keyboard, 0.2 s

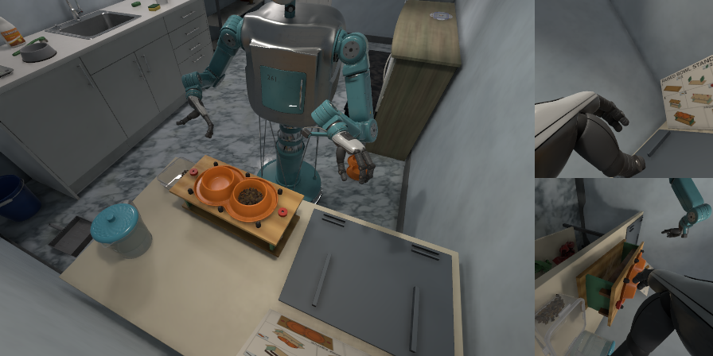R -321 615 778, -45 51 -73, 85 0 -52, 96, tips 14 -35 108, 21 129 107, 4 128 110. L 233 547 463, 12 77 -63, -51 59 62, 52, tips 15 -13 124, 21 -80 125, 4 -80 125. Base. Camera 787, -2 76 65, 100 3 0

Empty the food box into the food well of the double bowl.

R> a1 f1 thumb 0 1 1 index 0 -2 2 middle 0 -3 2 L> x1
